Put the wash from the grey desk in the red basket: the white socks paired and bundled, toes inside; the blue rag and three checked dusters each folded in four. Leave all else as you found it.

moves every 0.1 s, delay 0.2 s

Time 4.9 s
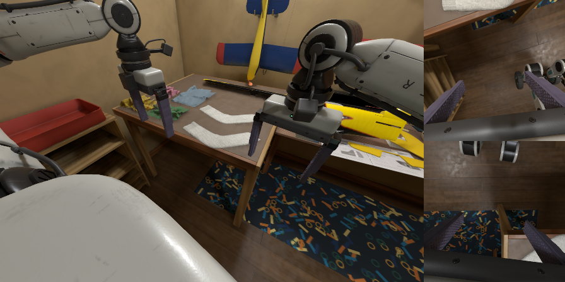C541 R542575311500600500422500563128e584526251 L455566344500600500578500437128e391512307 E539541

hold
B500500502
B500500508
B500500517
B500500526
R499500500 L499500500 B500500533
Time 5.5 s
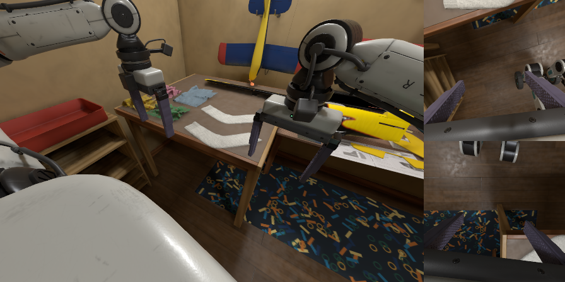C541 R542575311499600500422500563128e584526251 L455566344500600500578500437128e391512307 E539541

B500500541
B500500548
L499500500 B500500554
B500500560
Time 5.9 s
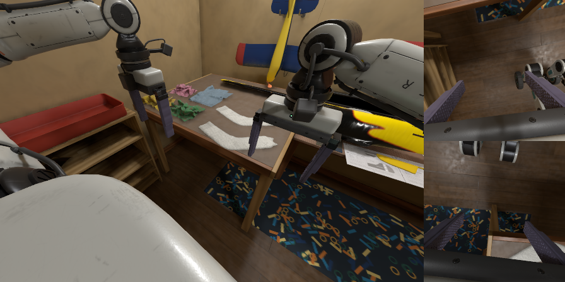C541 R542575311499600500422500563128e585526249 L455566344500600500578500437128e393512309 E539541

R499500501 B500500566
B500500570
B500500574
L499500499 B500500577
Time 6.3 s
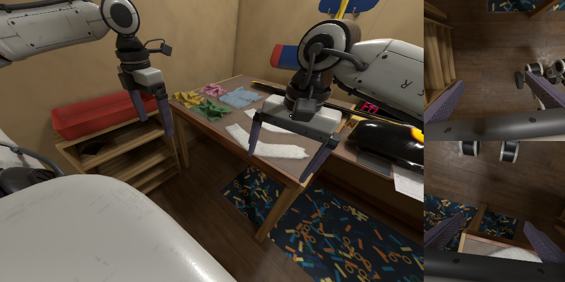C541 R542575311499600500422500563128e585526249 L455566344500600500578500437128e393512309 E539541

B500500579
B500500580
B500500580
B500500580
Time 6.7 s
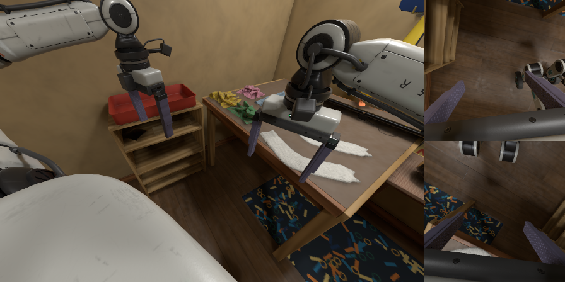C541 R542575311500600500422500563128e585526248 L455566343500600500578500437128e393513309 E539541

B500500579
L500500500 B500500576
B500500573
B500500569
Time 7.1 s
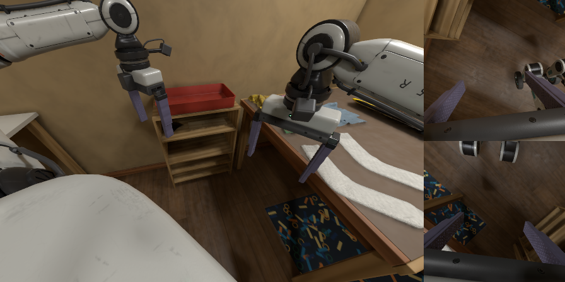C541 R542575311500600500422500563128e584526249 L455566343500600500578500437128e393513309 E539541

B500500565
B500500559
L501500500 B500500553
B500500546
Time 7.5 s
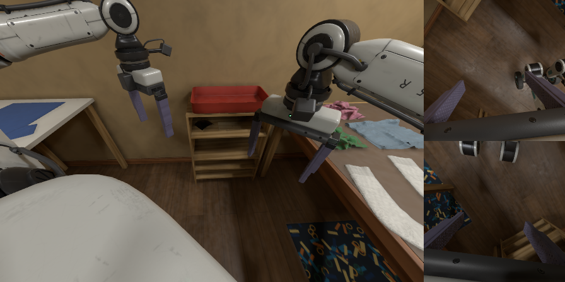C541 R542575311500600500422500563128e584526250 L455566344500600500578500437128e393513308 E539541

R501500499 B500500539
B500500532
B500500524
B500500516
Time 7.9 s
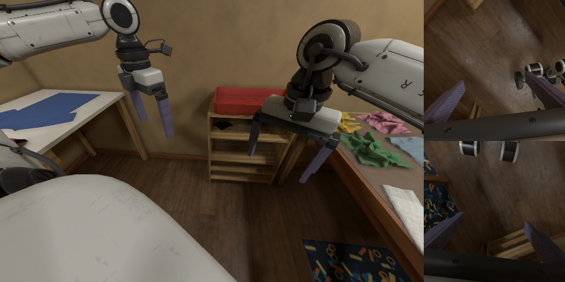C541 R542575311500600500422500563128e584526250 L455566344500600500578500437128e392512307 E539541

R501500500 L501500500 B500500507
B502500502
B508500500
B515500500
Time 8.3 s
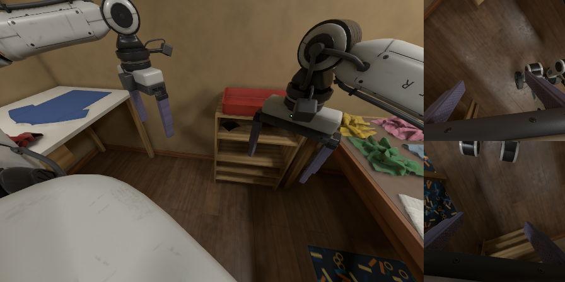C541 R542575311500600500422500563128e584526251 L455566344500600500578500437128e391512307 E539541

B522500499
B528500500
B534500500
B540500500
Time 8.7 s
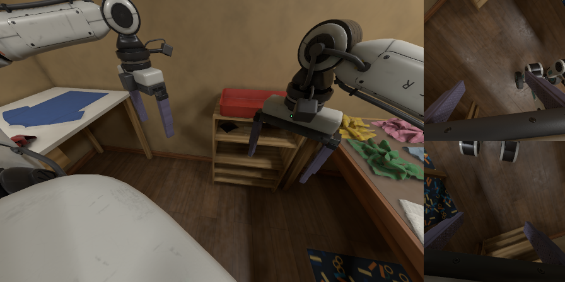C541 R542575311500600500422500563128e583526250 L455566344500600500578500437128e390512305 E539541

B546500500
B551500500
B556500500
B560500500
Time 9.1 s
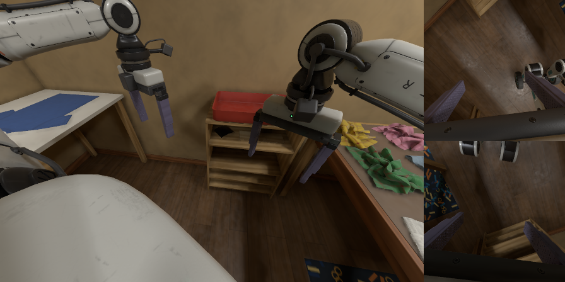C541 R542575311500600500422500563128e582526249 L455566344500600500578500437128e389512304 E539541

B563500500
B565500499
B568500499
B570500500
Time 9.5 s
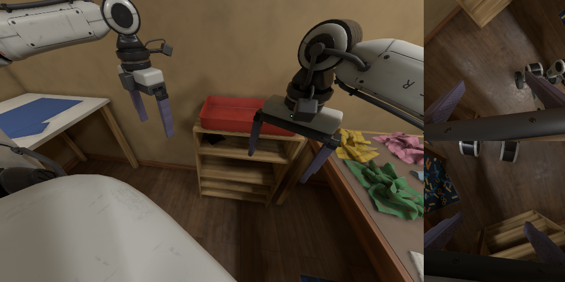C541 R542575311500600500422500563128e582526248 L455566344500600500578500437128e389512304 E539541

B571500500
B570500500
B570500500
B569500500
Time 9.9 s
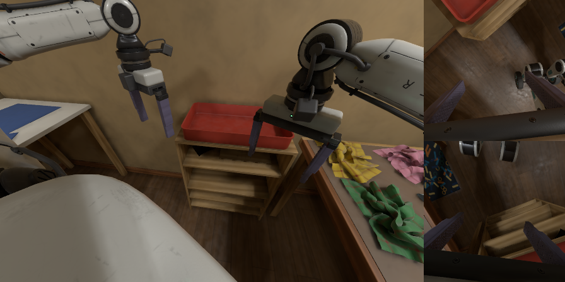C541 R542575311499600500422500563128e581526248 L455566344500600500578500437128e389512304 E539541

B567500500
B565500500
B562500499
B558500499
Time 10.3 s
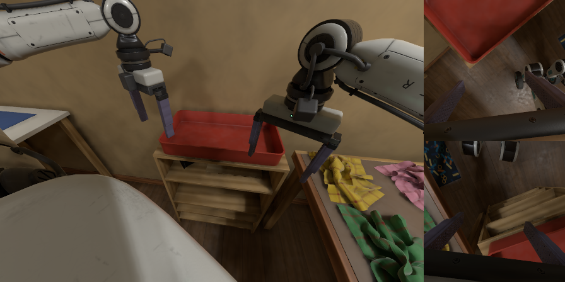C541 R542575311499600500422500563128e582526248 L455566344500600500578500437128e389512304 E539541

B553500500
B549500500
B544500500
B538500500
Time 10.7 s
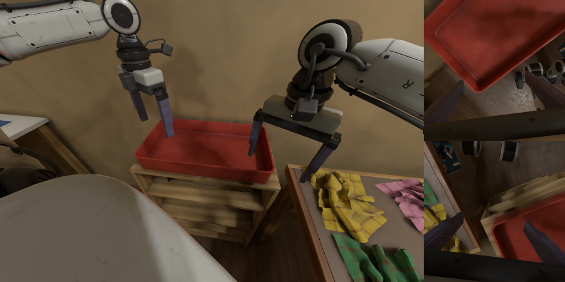C541 R542575311499600500422500563128e582526249 L455566344500600500578500437128e389512305 E539541

B531500500
B525500500
B519500500
B512500500
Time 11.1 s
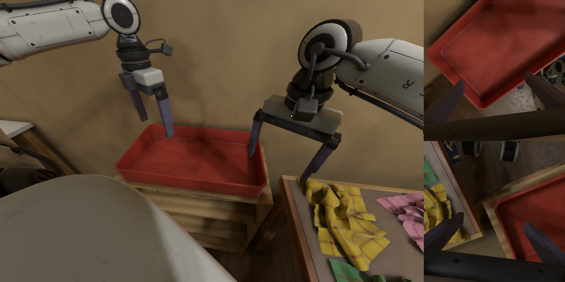C541 R542575311499600500422500563128e584526251 L455566344500600500578500437128e391512306 E539541

B505500500
B501500496
B500500489
B500500480
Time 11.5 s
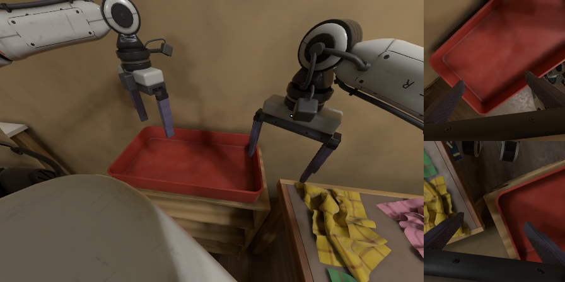C541 R542575311499600500422500563128e584526251 L455566344500600500578500437128e391512307 E539541

R501500500 L501500501 B500500470
L501500500 B500500461
L501500500 B501500454
R501500500 B501500447
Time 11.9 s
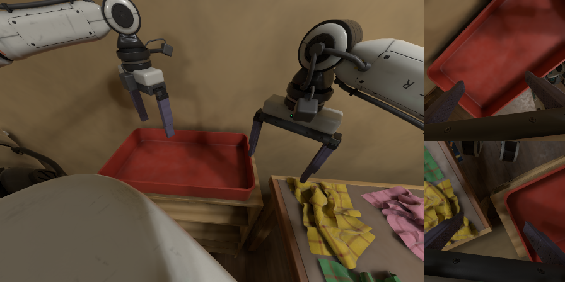C541 R542575311500600500422500563128e584526251 L455566344500600500578500437128e391512307 E539541

B500500440
L501499500 B500500434
R500500499 B500500429
B500500426
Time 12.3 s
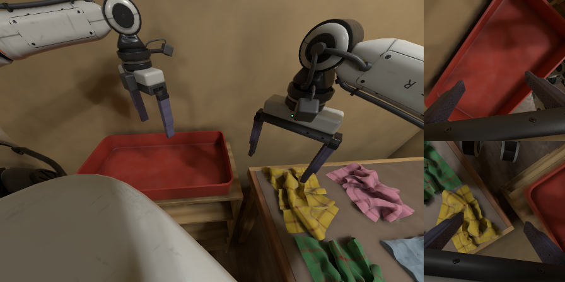C541 R542575311500600500422500563128e583526254 L456566344500600500578500437128e389512304 E539541

B500500423
B500500421
B500500421
B500500422
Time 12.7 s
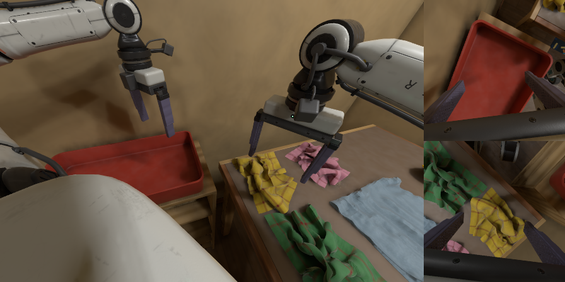C541 R542575311499600500422500563128e584526251 L456566344500600500578500437128e392511307 E539541

B500500423
B500500425
B500500429
B500500435
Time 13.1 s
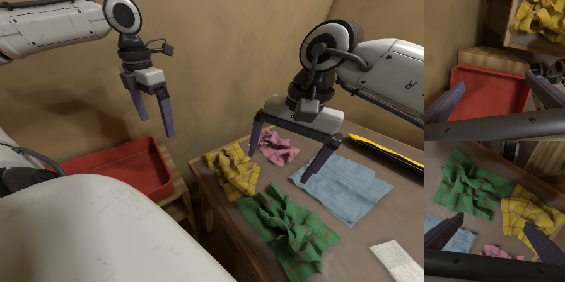C541 R542575311499600500422500563128e584526251 L456566344500600500578500437128e391511307 E539541

B500500440
B500500446
B500500454
B500500462
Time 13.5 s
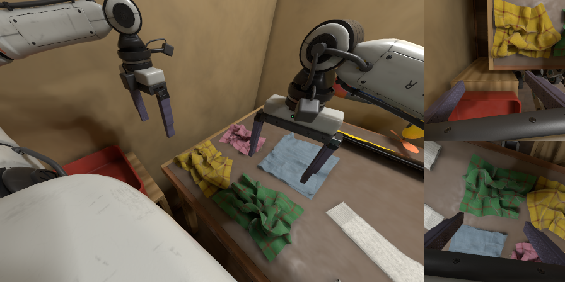C541 R542575311499600500422499563128e584526253 L456566344500600500578500437128e390511305 E539541

L499500500 B500500470
B500500479
R499500501 B500500488
L499500500
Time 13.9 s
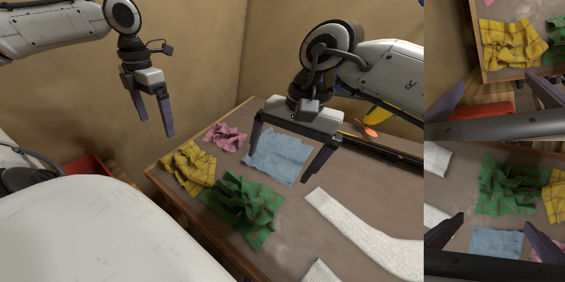C541 R542575311499600500422500563128e584526251 L455566344500600500578500437128e391512306 E539541

hold
hold
hold
E499500
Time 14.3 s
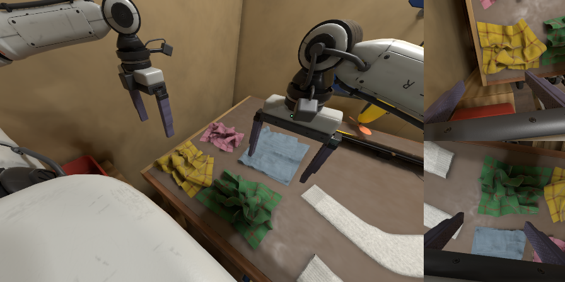C541 R542575311499600500422500563128e584526251 L455566344500600500578500437128e391512307 E539541

E486502
E459505
E425508
E398511
E386512
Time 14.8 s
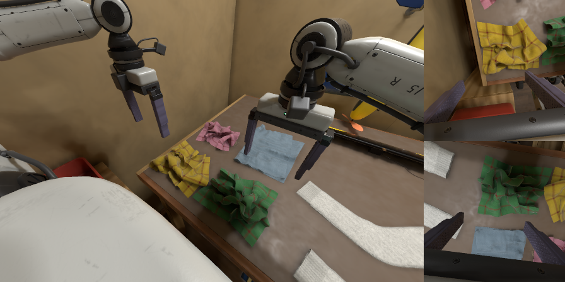C542 R530575317500600500414500551128e580525264 L439566336500600500586500449128e381512290 E530542

E394512
E420509
hold
hold
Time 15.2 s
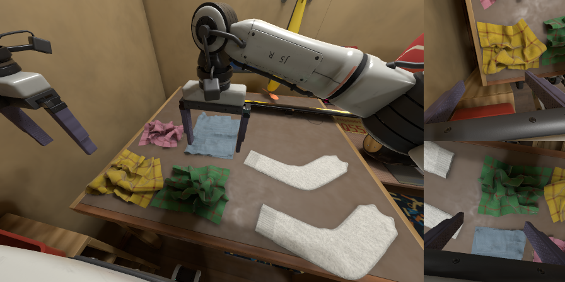C544 R491574322500600500401500512128e559524294 L400565303500600500599500489128e366511237 E506544

hold
hold
hold
hold
